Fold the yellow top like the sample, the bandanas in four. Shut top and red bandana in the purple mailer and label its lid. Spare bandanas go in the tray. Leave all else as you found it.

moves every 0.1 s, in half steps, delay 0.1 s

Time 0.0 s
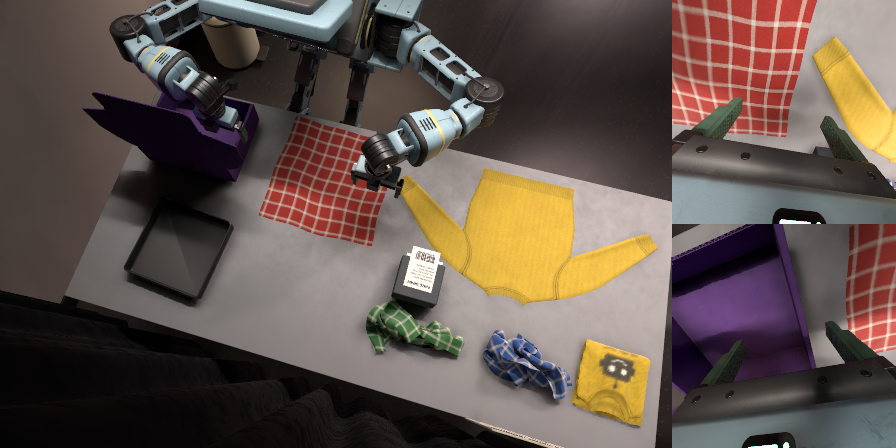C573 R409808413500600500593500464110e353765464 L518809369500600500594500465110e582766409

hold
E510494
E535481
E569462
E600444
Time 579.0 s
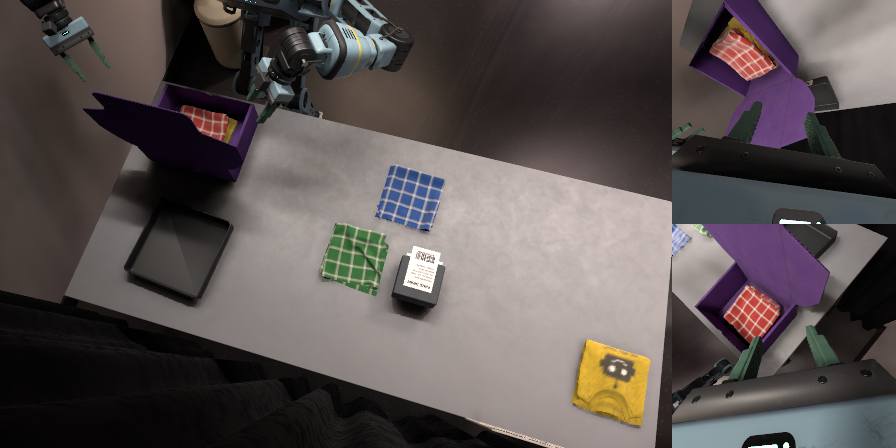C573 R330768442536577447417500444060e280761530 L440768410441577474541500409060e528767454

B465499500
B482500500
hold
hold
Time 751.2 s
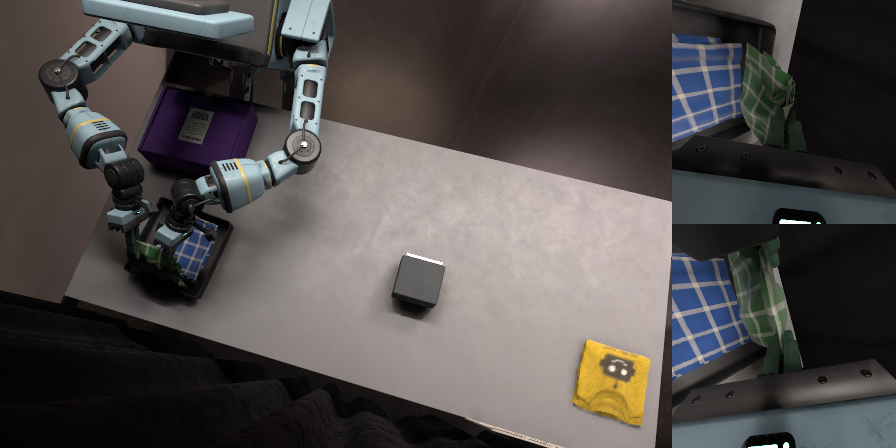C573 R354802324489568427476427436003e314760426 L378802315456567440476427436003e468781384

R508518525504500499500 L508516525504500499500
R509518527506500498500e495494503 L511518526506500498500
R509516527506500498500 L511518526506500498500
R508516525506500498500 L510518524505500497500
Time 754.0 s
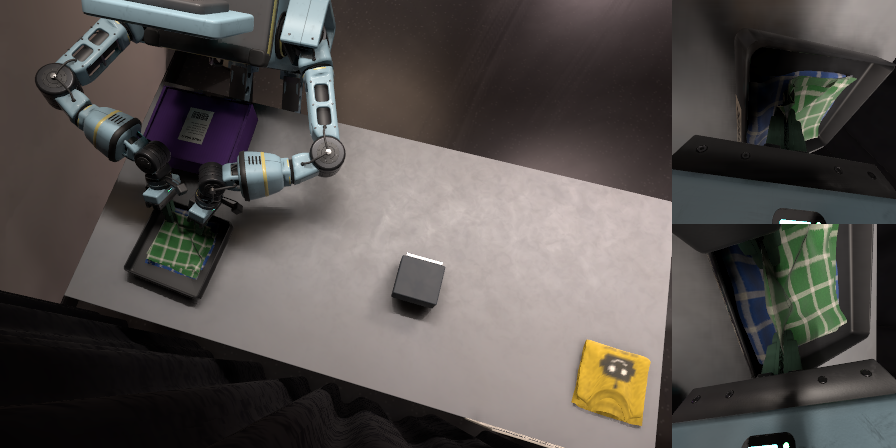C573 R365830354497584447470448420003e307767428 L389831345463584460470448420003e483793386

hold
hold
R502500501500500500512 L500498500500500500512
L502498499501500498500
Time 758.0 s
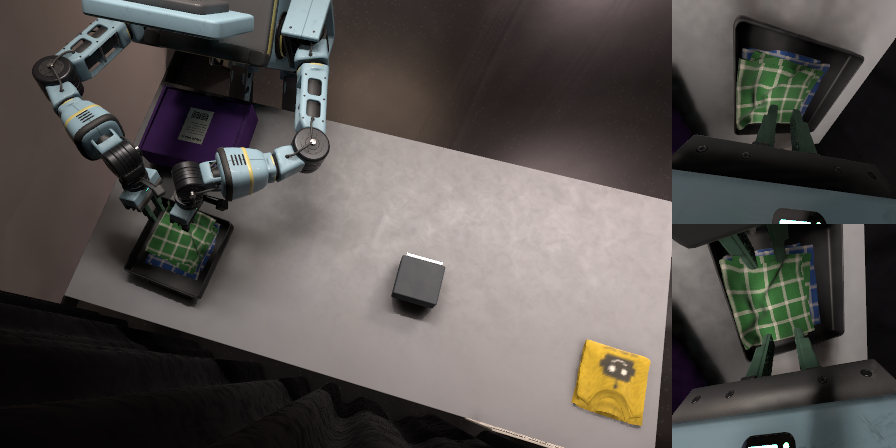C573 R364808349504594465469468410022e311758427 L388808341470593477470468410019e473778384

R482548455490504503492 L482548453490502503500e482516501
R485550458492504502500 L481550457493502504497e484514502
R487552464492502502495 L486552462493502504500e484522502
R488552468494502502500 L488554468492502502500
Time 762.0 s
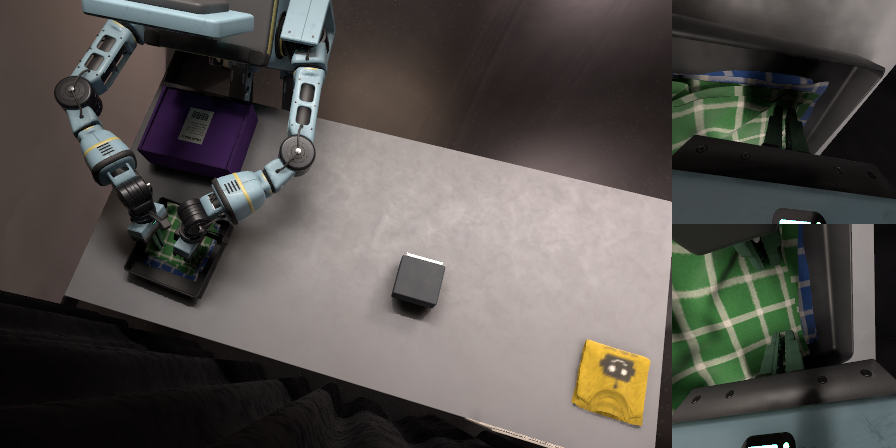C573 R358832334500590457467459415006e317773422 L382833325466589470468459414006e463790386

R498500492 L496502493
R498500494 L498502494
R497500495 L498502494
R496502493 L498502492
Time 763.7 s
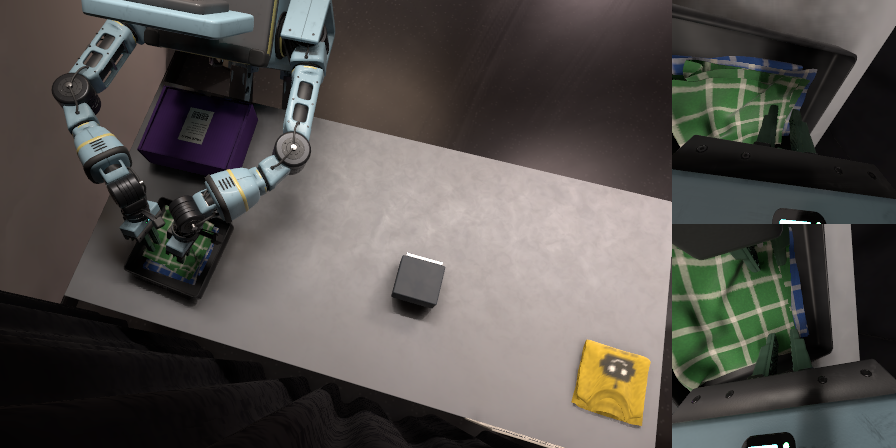C573 R358822333501591458468460414018e318769422 L381822324467590470468460414018e461784385

R511434541506496498520 L525436539506496498520
R510438545506494498500 L530438546506496498500
R509442549506494498518 L535442547505496497518e545470499
R507446552506496498500 L537446548505496497500
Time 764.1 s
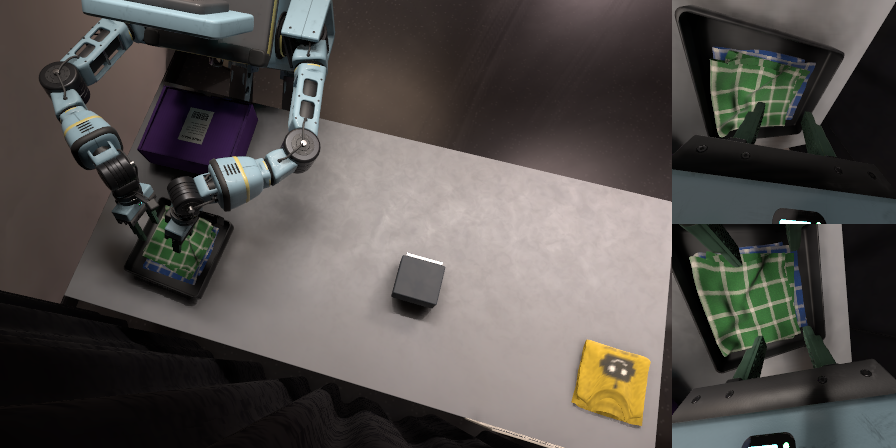C573 R360807341503592461470463412052e313761426 L386807332469591472470463412052e468779384

R507450552504496499513 L538448550506496498514
R505452552504496499500 L540452550504496499500
R506454554504496499513 L544454549504496499512
R504456555504496499500 L546456548504496499500
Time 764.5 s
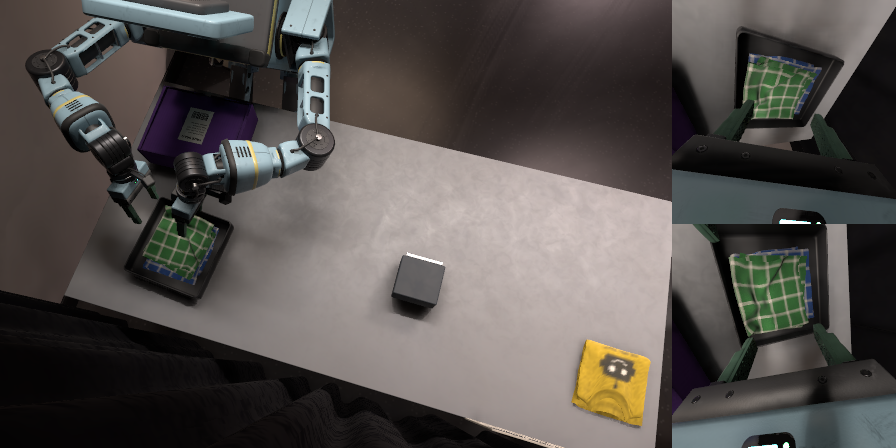C573 R361796353505593463473466410079e308755430 L395796343471592474473466410080e477773384

R502460555504496499508e478472526 L545460546504496499509
R500466549 L540466541
R501474543502498499504 L536472536502498499504
R500482533502498499500 L528482528502498499500
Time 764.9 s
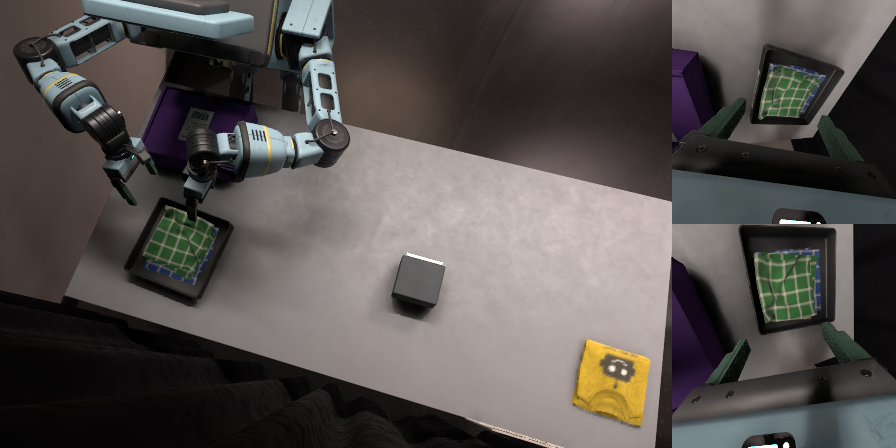C573 R362787364506593465475468409100e303749436 L404787353472593475475467409101e486770385

R500488523502498499500 L519490518502498499500
R499494511502498499500 L510494508
L503498503
hold
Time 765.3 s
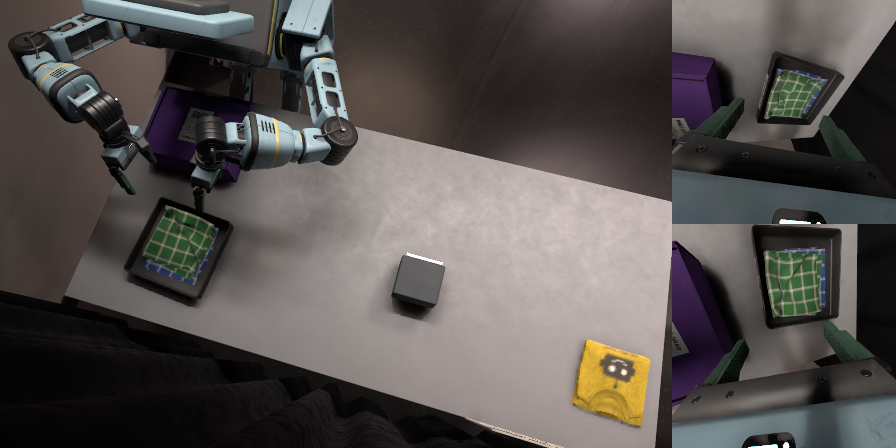C573 R362784370507594466476469408104e301748438 L408784357472593475476468408105e490769386

hold
hold
hold
hold
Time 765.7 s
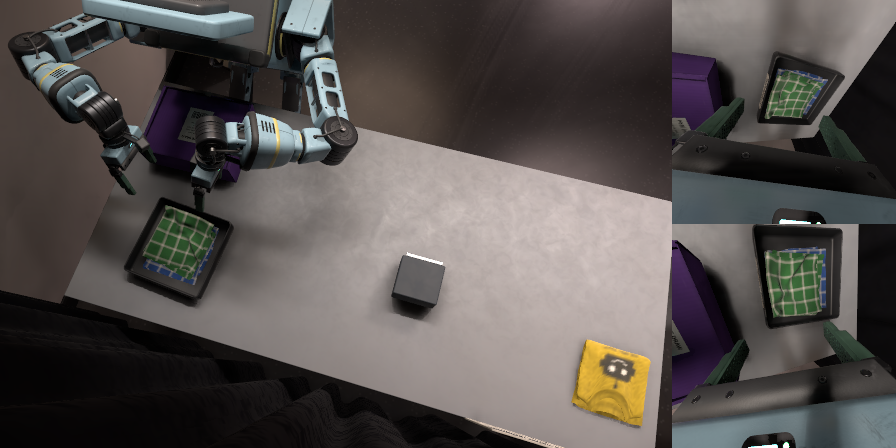C573 R362784370507594466476469408104e301748438 L408784357472593475476468408105e490769386

hold
hold
hold
hold
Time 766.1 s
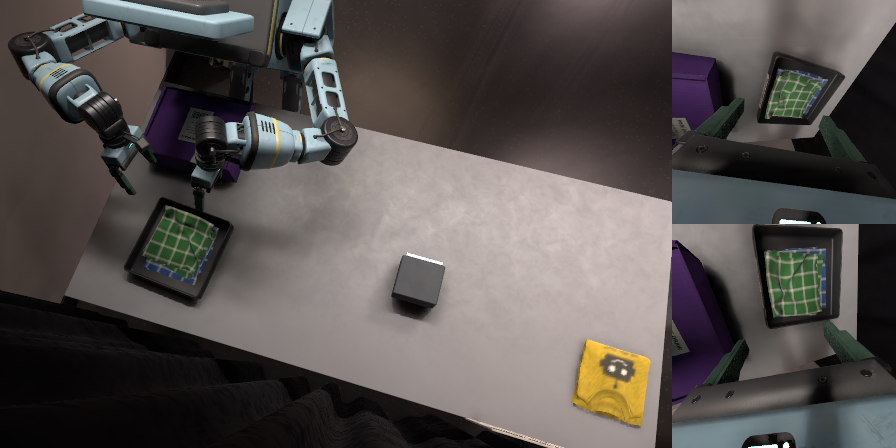C573 R362784370507594466476469408104e301748438 L408784357472593475476468408105e490770386

done
